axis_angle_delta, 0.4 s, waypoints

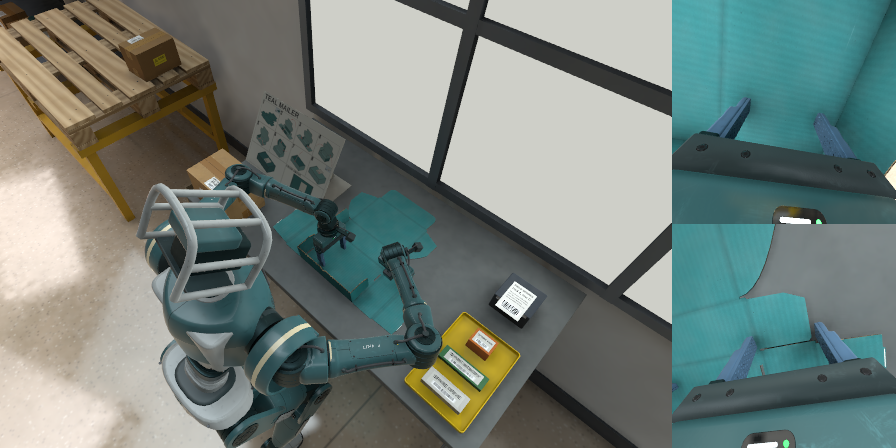R 544 -173 17, 31 4 -95, -1 -100 -5, 82. L 451 40 16, 0 -13 -99, -100 1 0, 89. Base. Camera -117 -547 1234, 43 44 -79, 70 -71 -1

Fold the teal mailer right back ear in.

right position: 0.1 0.9 -0.1; rotation: 0.71 0.70 0.00 0.5; gripper: 7.9
left position: 0.1 0.0 -1.3; rotation: -0.28 0.76 0.58 0.6; gripper: 9.0
base: 0.0 0.0 0.0
